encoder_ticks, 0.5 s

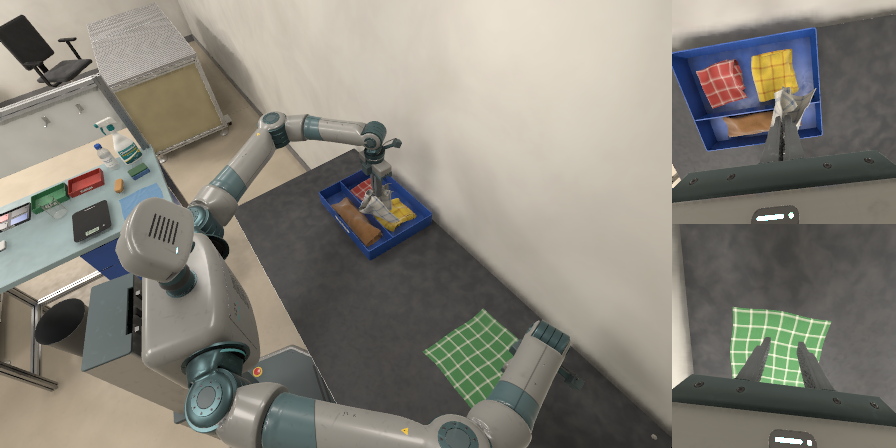R joints 98 38 -118 68 105 -71 -74, 734 -364 119, 0 0 -100, -98 -18 0, 49. L joints 97 48 -96 89 94 -89 51, 661 342 214, 0 0 -100, 18 -98 0, 4. Torso joints 751. Base. Camera 320 -497 1150, 12 63 -77, 93 -35 -13
3165,2475,701,2820,3246,1242,1204,49,3148,2596,956,3061,3123,1037,2626,4,751,0,0,2048

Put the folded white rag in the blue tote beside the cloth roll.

3166,2475,701,2820,3246,1241,1204,49,3136,2640,966,2928,3110,1027,2450,0,750,0,0,2048
